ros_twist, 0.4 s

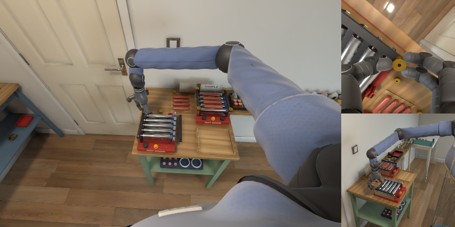R 795 -77 102, 0 0 -100, 97 23 0, 17, tips 0 -22 159, 15 18 160, -15 17 160. Base. Head -19 51. Camera 131 -30 868, 59 -20 -78, -33 -94 0

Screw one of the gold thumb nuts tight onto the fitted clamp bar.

twist: {linear: {x: 0.003, y: -0.004, z: 0.000}, angular: {x: 0.00, y: 0.00, z: 1.82}}
gripper: {position: 0.022}
thumb: {thumb_x: 0.000, thumb_y: 0.000, thumb_z: 0.000}
index: {index_x: 0.000, index_y: 0.002, index_z: 0.000}
middle: {middle_x: 0.000, middle_y: 0.007, middle_z: 0.000}
cmd_vel: {linear: {x: 0.000, y: 0.000}, angular: {z: 0.000}}
head: {pan: 0.00, tilt: 0.00}
